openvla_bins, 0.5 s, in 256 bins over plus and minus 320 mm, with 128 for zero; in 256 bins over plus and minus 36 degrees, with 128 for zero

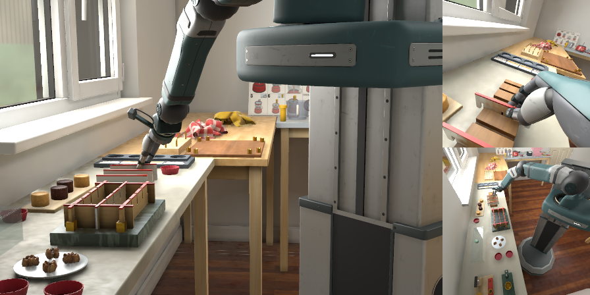R -218 48 1591, -47 85 24, 9 -23 97, 0, tips 15 38 124, 21 52 125, 5 53 125. Base. Camera 356, -1 -99 -16

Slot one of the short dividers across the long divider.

131 100 115 128 128 128 0 128 128 128 128 128 128 128 128 128 128 128 128
